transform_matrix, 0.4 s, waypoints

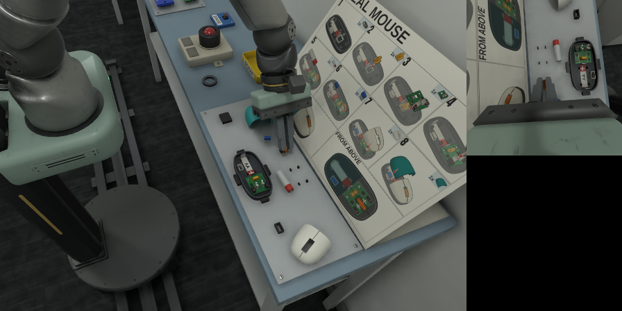R 456 -256 31, -1 -48 -88, -100 3 0, 6. Camera 188 -604 558, 23 55 -80, 92 -38 1
matrix: -0.023 -1.000 -0.011 0.456 -0.876 0.025 -0.483 -0.256 0.483 -0.002 -0.876 0.031; gripper: 0.006

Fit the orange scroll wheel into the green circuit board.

matrix: -0.023 -1.000 -0.010 0.435 -0.876 0.025 -0.482 -0.273 0.482 -0.002 -0.876 0.058; gripper: 0.000
